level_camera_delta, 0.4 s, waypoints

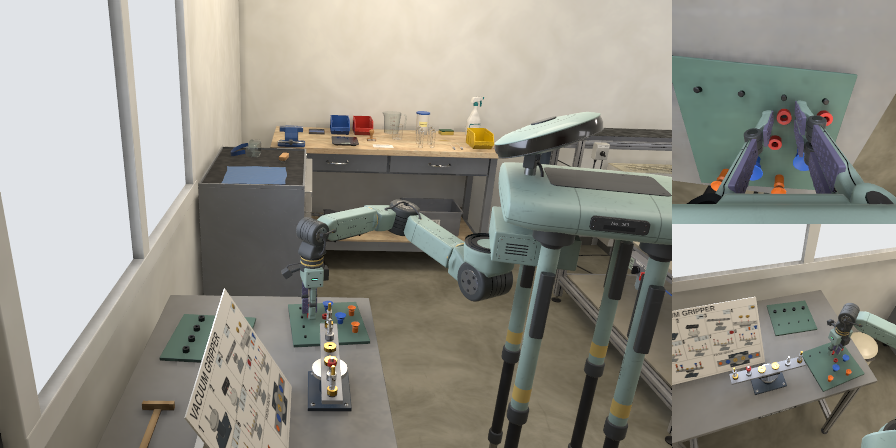R -42 827 1444, 0 100 0, -23 0 97, 27. Base. Camera 860, 1 36 93, 100 -4 0

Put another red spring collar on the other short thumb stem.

R500502500500500500473 B501500500
